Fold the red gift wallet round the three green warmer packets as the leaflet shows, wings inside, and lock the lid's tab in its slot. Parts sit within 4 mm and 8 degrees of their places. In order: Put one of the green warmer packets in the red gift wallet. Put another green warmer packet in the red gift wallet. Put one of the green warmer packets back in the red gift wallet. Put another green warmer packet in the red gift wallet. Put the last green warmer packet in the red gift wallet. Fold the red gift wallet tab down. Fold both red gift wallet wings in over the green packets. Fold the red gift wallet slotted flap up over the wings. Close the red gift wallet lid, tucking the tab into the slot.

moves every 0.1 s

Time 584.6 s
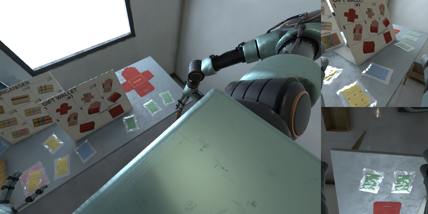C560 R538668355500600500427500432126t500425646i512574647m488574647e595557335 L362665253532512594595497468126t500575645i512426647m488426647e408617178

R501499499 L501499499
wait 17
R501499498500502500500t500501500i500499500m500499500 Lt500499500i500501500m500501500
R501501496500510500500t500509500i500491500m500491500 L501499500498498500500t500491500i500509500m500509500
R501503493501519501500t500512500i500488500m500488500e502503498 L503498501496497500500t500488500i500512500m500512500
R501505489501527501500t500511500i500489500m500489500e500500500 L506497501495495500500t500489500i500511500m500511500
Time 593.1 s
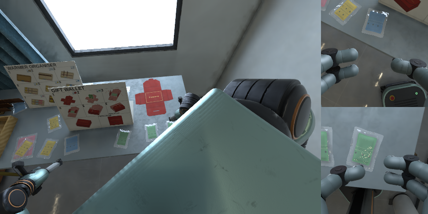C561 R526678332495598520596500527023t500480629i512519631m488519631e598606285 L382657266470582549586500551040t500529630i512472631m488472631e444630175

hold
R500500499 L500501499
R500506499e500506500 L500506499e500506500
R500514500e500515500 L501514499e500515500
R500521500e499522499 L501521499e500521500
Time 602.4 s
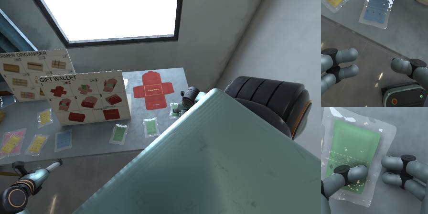C560 R533695354494598520596500528015t500484629i512516630m488516630e593610295 L382657266470582549586500551040t500529630i512472631m488472631e444630175

Rt500502500i500495500
Rt500502500i500495500m500496501
Rt500503500i500495500m500496501
Rt500503500i500495500m500496501
Rt500504500i500495500m500496500
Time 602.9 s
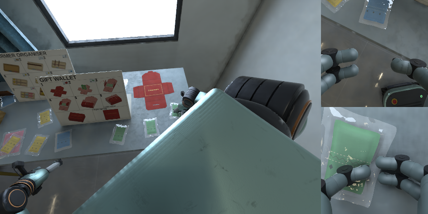C560 R533695354494598520596500528006t500487629i512509631m488511630e593610295 L382657266470582549586500551040t500529630i512472631m488472631e444630175

Rt500504500i500495500m500495500
Rt500504500i500495500
Rt500504500i500495500m500496501
Rt500504500i500495500m500496501
Rt500505500m500495500
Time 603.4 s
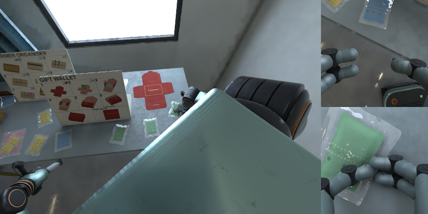C560 R533695354494598520596500528000t500491630i512502631m488507631e593610295 L382657266470582549586500551040t500529630i512472631m488472631e444630175

Rm500495500
Rt500501499m500495500
Rt500502498m500499499
Rt500504496i500496497m500497498
R501500499t500505497
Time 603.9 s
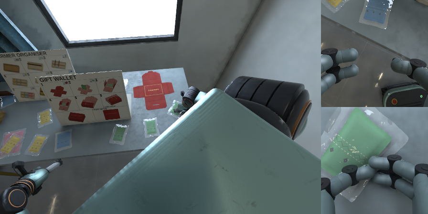C560 R533695354494598520596500528000t500493630i512501631m488504630e593610295 L382657266470582549586500551040t500529630i512472631m488472631e444630175

hold
hold
R501500499
hold
hold
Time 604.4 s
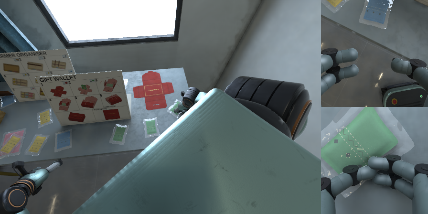C560 R533695354494598520596500528000t500493629i512500630m488504630e594609295 L382657266470582549586500551040t500529630i512472631m488472631e444630175

R501500500
R501500500500500499500
hold
hold
hold
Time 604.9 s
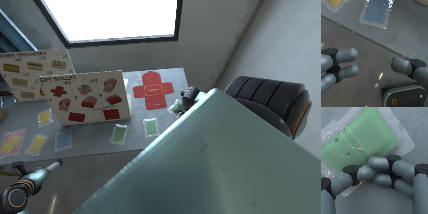C560 R533695354495598520596499528000t500494629i512500630m488504630e593610295 L382657266470582549586500551040t500529630i512472631m488472631e444630175

hold
hold
Ri500497499
hold
hold
R500496500499498503500t500505497i500496498m500496498
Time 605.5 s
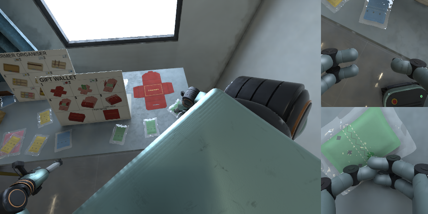C560 R533695354495598520596499528000t500494629i512500630m488504630e593610295 L382657266470582549586500551040t500529630i512472631m488472631e444630175

R499491500499495505500t500507496i500494497m500495497
R498487501498493507500t500507495i500494496m500495497
R498485501498493507500
R496481503499494506500
R493477505501494505500t500506496
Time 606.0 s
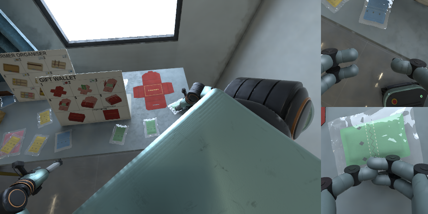C560 R532689355483597516592510538000t500496628i512499630m488503630e600598304 L382657266470582549586500551040t500529630i512472631m488472631e444630175

R490474507502495505500
R489472509503497505500
R488469511504499504500
R486467512504501504500
R481467517504504504500m500497498
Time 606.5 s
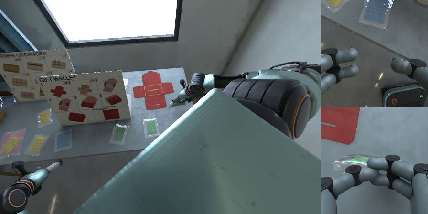C560 R525674360475594521589515542000t500497627i512499630m488501629e603579319 L382657266470582549586500551040t500529630i512472631m488472631e444630175

R479471523504505504500t500505497
R480481528504506502500
R482491527503506501500
R481497527502506500500
R479498532502506499500
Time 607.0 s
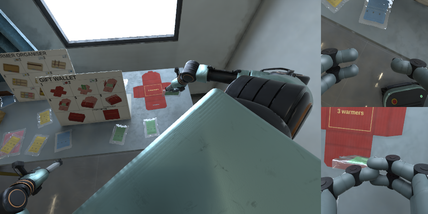C560 R515666374474592528593516534000t500497627i512499630m488500629e596593317 L382657266470582549586500551040t500529630i512472631m488472631e444630175

R473499540502508499500
R469499545502509499500
R468499546503509498500
R470498546503510498500
R470498546503510498500
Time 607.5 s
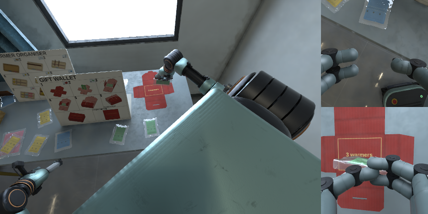C561 R500666397481592534597513520000t500497628i512499630m488501629e565617318 L382657266470582549586500551040t500529630i512472631m488472631e444630175

R471498546503510498500
R471498546504509498500
R472498545504509498500
R473498544503509498500
R478498536503508499500
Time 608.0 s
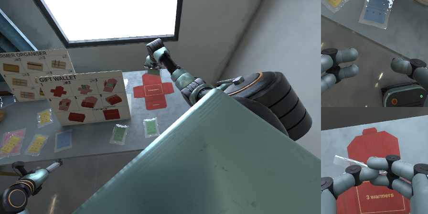C561 R485665421489591540599510505000t500497628i512499630m488500629e532612330 L382657266470582549586500551040t500529630i512472631m488472631e445630174

R486499526503506499500
R493499515
R499498505m500497498
hold
hold
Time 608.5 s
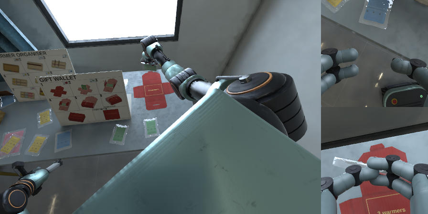C561 R480665429492590542600509500000t500497628i512499630m488500629e523606334 L383657266470582549586500551040t500529630i512472631m488472631e445630174

hold
hold
hold
hold
hold
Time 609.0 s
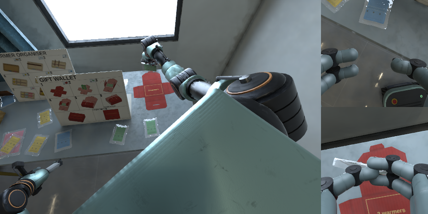C561 R480665429492590543600509500000t500497628i512499630m488500629e523606334 L382657266470582549586500551040t500529630i512472631m488472631e445630174

hold
hold
hold
hold
hold
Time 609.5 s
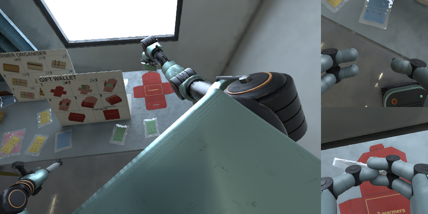C561 R480665429492590543600509500000t500497628i512499630m488500629e523606334 L382657266470582549586500551040t500529630i512472631m488472631e445630174

hold
hold
hold
hold
hold
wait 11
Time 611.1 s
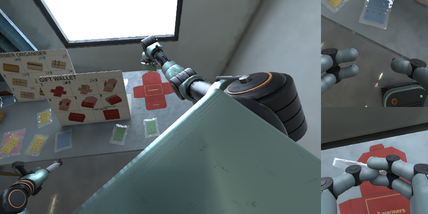C561 R480665429492590543600509500000t500497628i512499630m488500629e523606334 L382657266470582549586500551040t500529630i512472631m488472631e445630174

hold
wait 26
R501502497500496500500
R501505496500492500500
R502509494500487500500
R502512492500483500500
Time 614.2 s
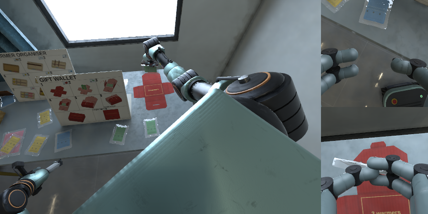C561 R481668427487590541599508513000t500497628i512499630m488500629e526607333 L383657266470582549586500551040t500529630i512472631m488472631e445630174

R502514491500481500500
R502513491500482501500
R503512485500486501500
R504510479500490500500
R504508474
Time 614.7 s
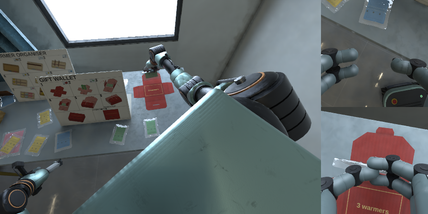C561 R481675420477590536592509538000t500497628i512499630m488500629e533612330 L382657266470582549586500551040t500529630i512472631m488472631e445630174

R504506473
R505506473
R505507474499501500500
R504509476498502500500
R504510477497503499500
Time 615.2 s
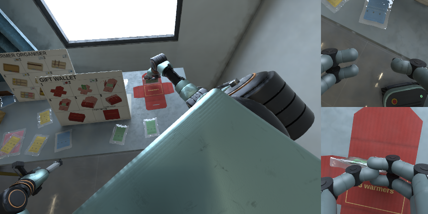C561 R484679407477591535593509536000t500497628i512499630m488500629e540620321 L382657266470582549586500551040t500529630i512472631m488472631e444630175

R504512479496503498500
R503512481495504498500
R503512483495504499500
R503512485495504499500
R503512488495504498500
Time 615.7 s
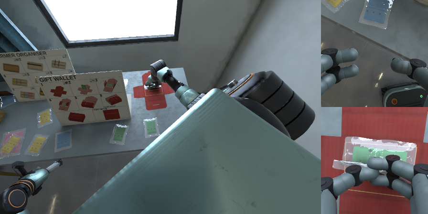C561 R485687398482594529595509529000t500497628i512499630m488500629e541623316 L382657266470582549586500551040t500529630i512472631m488472631e444630175

R502512490495504498500
R502512491495504499500
R502511491494503499500
R502510492494502498500
R501508494495502498500
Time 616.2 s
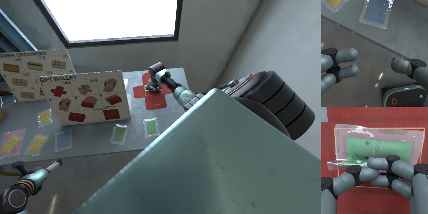C560 R486693394487597520597509522000t500497627i512499630m488500628e538622317 L382657266470582549586500551040t500529630i512472631m488472631e444630175

R501505496
hold
hold
hold
hold
hold
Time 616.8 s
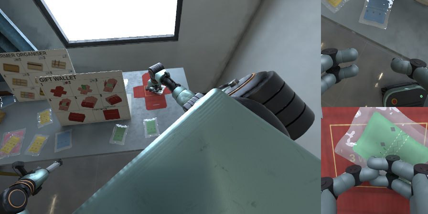C561 R486694393488597519597508521000t500497628i512499630m488500628e537622317 L382657266470582549586500551040t500529630i512472631m488472631e444630175

R500499499500497501500t500505497i500495497m500499499
R500499499500493501500t500504498i500496498m500499500
R500499499500492500500t500503498m500500501
R500499500500492500500t500502499i500497498
R500499500500492500500i500497498
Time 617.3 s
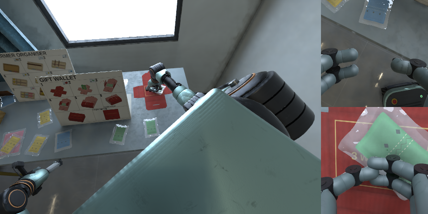C561 R486694393485597517594509533000t500497628i512500630m488500629e538622317 L382657266470582549586500551040t500529630i512472631m488472631e444630175

R500499500500493500500t500502499m500500499
R500499499500495500500
Rm500501500
hold
hold
hold
Rt500501499i500497498
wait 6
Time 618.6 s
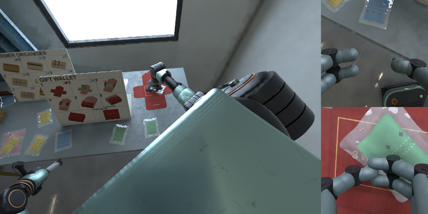C561 R486694393484597516592509538000t500496628i512500630m488501629e538622318 L382657266470582549586500551040t500529630i512472631m488472631e445630175

R501493502501502500500
R501486505503503501500
R502482508504503501500
R502482509503503502500
R502480512504503502500
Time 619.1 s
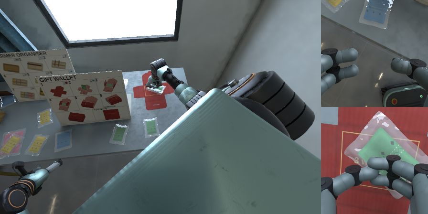C561 R486687397483596521594509534000t500496628i512500630m488501629e540621318 L382657266470582549586500551040t500529630i512472631m488472631e444630175

R502477515505502502500t500499501i500504500m500503501
R501475517505501501500t500498501i500505500m500504501
R500475519505500502500
R498480522504500502500i500502500
R496482526504500502500t500498500
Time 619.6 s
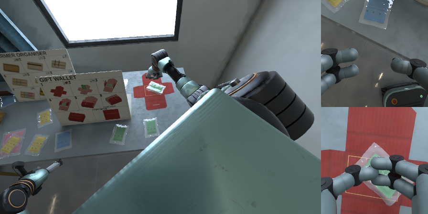C561 R486676408480594529594509533000t500496628i512504630m488502629e541618323 L382657266470582549586500551040t500529630i512472631m488472631e444630175

R493487527504501501500
R492490530504501501500
R491491530504500501500
R492491529504500501500
R493492524503500501500
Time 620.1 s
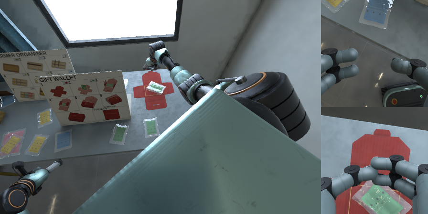C561 R482671423479591535594509533000t500495628i512504630m488503629e532611331 L382657266470582549586500551040t500529630i512472631m488472631e445630174

R494493519503500501500
R497496510
hold
Ri500499500
hold
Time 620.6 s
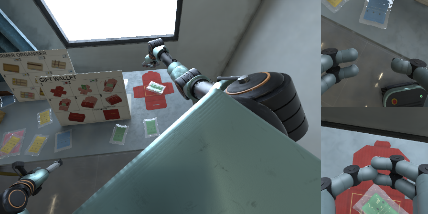C561 R480670427478590537594509534000t500495628i512504630m488504630e528607335 L382657266470582549586500551040t500529630i512472631m488472631e445630174

hold
hold
R502502495500503499500t500498501i500502500m500502501
R504505490501507498500t500489503i500512501m500511501
R506509485502510497500t500479502i500517500m500519501
R508511482502512496500t500477500i500523500m500520500
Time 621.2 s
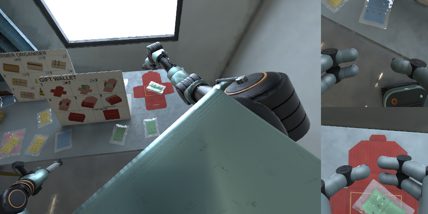C561 R482673423485590541597505524017t500481630i512515630m488516631e529611331 L382657266470582549586500551040t500529630i512472631m488472631e445630174

R508513479502513495500t500484499i500517500m500516500
R509514478502514495500
R509515478502515495500t500498500
R510515478502515495500i500501500
R509515478503515495500
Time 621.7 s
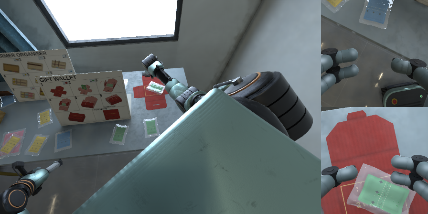C561 R488681413505589545600496498041t500470629i512528631m488528631e529618322 L382657266470582549586500551040t500529630i512472631m488472631e445630174

R509515479503514495500t500501500
R508515480502513495500
R508513483501512496500
R507513487501510497500
R505512491501507498500
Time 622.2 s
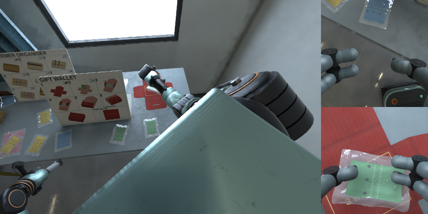C561 R492689404520587545597490477040t500471629i512528631m488528631e526622315 L382657266470582549586500551040t500529630i512472631m488472631e445630175

R503509495
R501507498500501499500
R501507500
R501506500
R501504499
